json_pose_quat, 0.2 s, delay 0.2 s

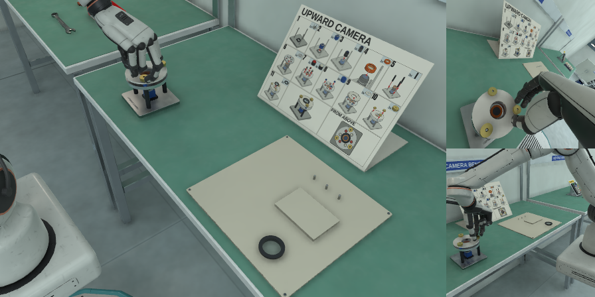R 555 312 128, -1 -1 -100, 45 -89 0, 29, tips 21 41 177, 34 92 178, 8 91 177, -14 57 89, -30 56 81. Camera 101 -565 720, 48 56 -68, 76 -65 0
{"arm": {"position": [0.555, 0.312, 0.128], "rotation": [0.002, 0.973, 0.231, -0.004], "gripper": 0.029, "thumb": [0.021, 0.041, 0.177], "index": [0.034, 0.092, 0.178], "middle": [0.008, 0.091, 0.177], "ring": [-0.014, 0.057, 0.089], "little": [-0.030, 0.056, 0.081]}}

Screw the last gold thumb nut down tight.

{"arm": {"position": [0.555, 0.309, 0.131], "rotation": [0.005, 0.806, 0.592, 0.000], "gripper": 0.030, "middle": [0.008, 0.090, 0.177], "ring": [-0.014, 0.056, 0.093], "little": [-0.030, 0.056, 0.084]}}
